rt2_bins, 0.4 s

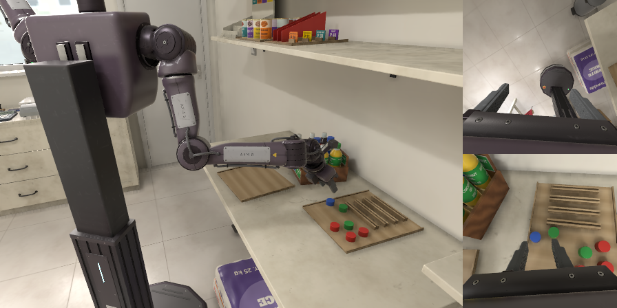R 222 -682 106, 41 -40 -82, -70 -71 -1, 42. L 432 298 507, 0 0 -100, 0 -100 0, 110. Base. Camera -700 -607 647, 87 26 -42, 27 -96 -4

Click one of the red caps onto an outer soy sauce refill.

0 66 114 100 128 128 128 158 128 128 128 128 128 128 0 128 128 128
